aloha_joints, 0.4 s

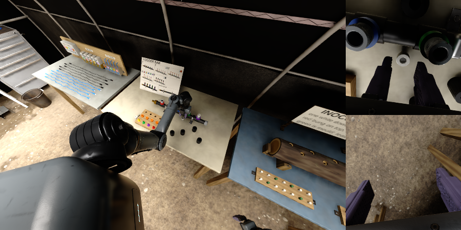R joints 7 -2 -11 92 -1 -99 12, 469 -163 861, 0 0 -100, 0 100 0, 94. L joints 19 10 52 78 -51 -102 -136, 415 560 884, -1 0 -100, 71 -70 0, 35. Torso joints 533. Base. Head 73 55. Camera 181 69 1656, 16 55 -82, 96 -29 0
[0.337, 0.178, 0.914, 1.356, -0.897, -1.782, -2.378, 0.37, 0.127, -0.027, -0.183, 1.600, -0.019, -1.730, 0.204, 1.00, 0.533, 0.000, 0.000, 0.000, 1.282, 0.958]

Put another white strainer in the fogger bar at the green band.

[0.326, 0.183, 0.907, 1.348, -0.897, -1.761, -2.371, 0.37, 0.127, -0.027, -0.184, 1.600, -0.019, -1.730, 0.204, 1.00, 0.533, 0.000, 0.000, 0.000, 1.281, 0.958]
